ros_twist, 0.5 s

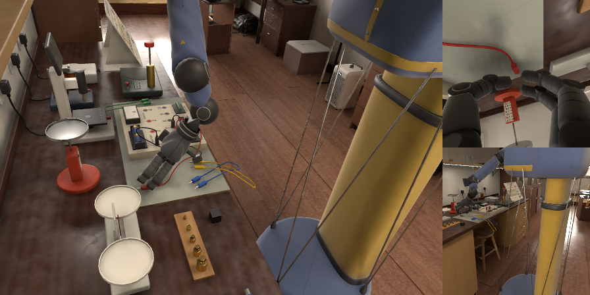R 727 33 804, 60 5 -80, 25 93 25, 16, tips 0 -20 159, 15 18 160, -15 18 160. Base. Camera 733 730 1431, -24 -77 -59, -97 23 9

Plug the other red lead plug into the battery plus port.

twist: {linear: {x: 0.009, y: 0.004, z: -0.041}, angular: {x: 0.00, y: 0.00, z: -0.03}}
gripper: {position: 0.005}
thumb: {thumb_x: 0.000, thumb_y: 0.012, thumb_z: 0.000}
index: {index_x: 0.000, index_y: -0.010, index_z: 0.000}
middle: {middle_x: 0.000, middle_y: -0.010, middle_z: 0.000}
cmd_vel: {linear: {x: 0.000, y: 0.000}, angular: {z: 0.000}}
